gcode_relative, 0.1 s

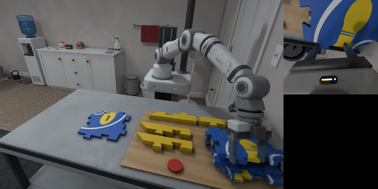R 779 378 107, 35 11 -93, -34 94 -2, 84. Base. Camera 1198 147 502, -86 -24 -45, -27 96 0

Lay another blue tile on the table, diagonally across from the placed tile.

G91 G1 X-8.4 Y-3.0 Z22.5 A-0.3 B0.7 C0.0 S73.8
